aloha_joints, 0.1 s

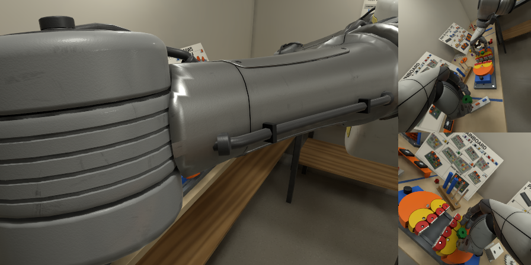R joints 55 42 -80 127 22 -86 90, 544 -56 80, 0 0 -100, 99 13 0, 34, tips 14 25 134, 26 75 135, 6 76 135, -11 44 71. L joints 54 88 -64 134 80 -40 8, 519 270 183, 0 0 -100, -58 81 0, 16, tips 16 -33 133, 26 -65 135, 6 -66 135, -11 -47 60. Torso joints 736. Base. Camera 98 682 533, 47 -76 -45, -85 -53 0
[0.947, 1.537, -1.122, 2.343, 1.389, -0.694, 0.139, 0.15, 0.016, -0.033, 0.133, 0.026, -0.065, 0.135, 0.006, -0.066, 0.135, -0.011, -0.047, 0.060, 0.966, 0.738, -1.393, 2.218, 0.388, -1.502, 1.574, 0.33, 0.014, 0.025, 0.134, 0.026, 0.075, 0.135, 0.006, 0.076, 0.135, -0.011, 0.044, 0.071, 0.736, 0.000, 0.000, 0.000]

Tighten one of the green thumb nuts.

[0.947, 1.536, -1.123, 2.343, 1.386, -0.695, 0.141, 0.01, 0.010, -0.048, 0.129, 0.025, -0.058, 0.133, 0.006, -0.058, 0.132, -0.012, -0.046, 0.060, 0.998, 0.838, -1.414, 2.223, 0.448, -1.213, 1.298, 0.33, 0.014, 0.025, 0.134, 0.026, 0.075, 0.135, 0.006, 0.076, 0.135, -0.011, 0.044, 0.071, 0.736, 0.000, 0.000, 0.000]
